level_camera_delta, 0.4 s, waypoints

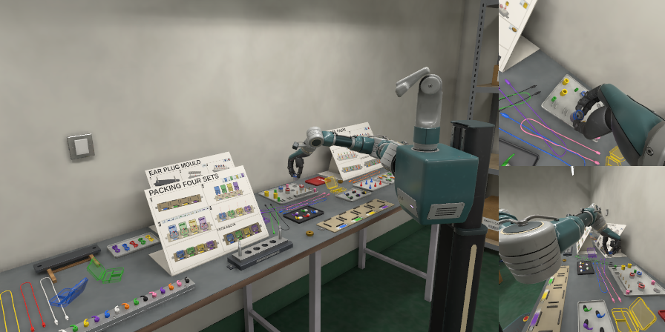R 198 525 1661, -1 100 0, -60 -1 80, 16, tips 15 31 124, 24 63 125, 6 61 125, -10 41 57, -22 42 51. Base. Camera 668, -1 27 96, 100 5 0

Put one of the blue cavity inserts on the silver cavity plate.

R487500396499500499485t501516495i499492498m500493497r499501499l500500500 B500500500
